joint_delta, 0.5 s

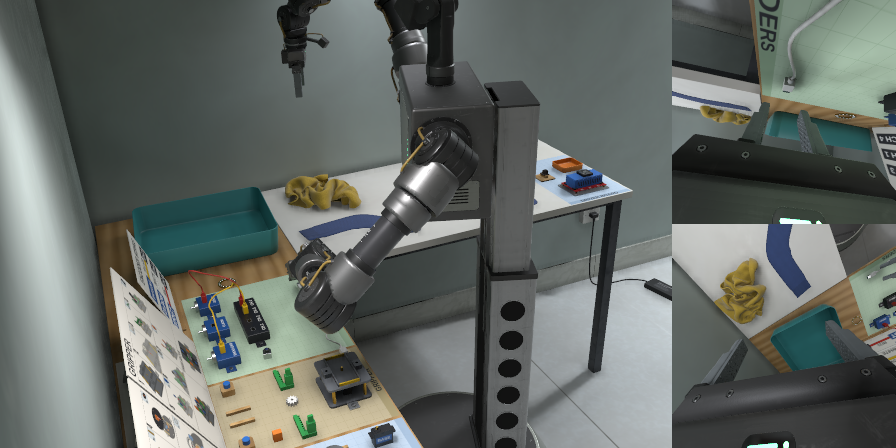R joints -13 136 15 109 -69 41 128, 410 -482 457, 0 0 -100, 0 100 0, 110. L joints 47 23 -90 107 -19 -34 58, 421 -66 58, 29 -71 -64, 93 36 2, 40. Torso joints 796. Base. Camera 247 1624 1074, 4 -89 -46, -100 -1 -7

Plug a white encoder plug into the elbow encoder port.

L488494500478510510497500 B500500500
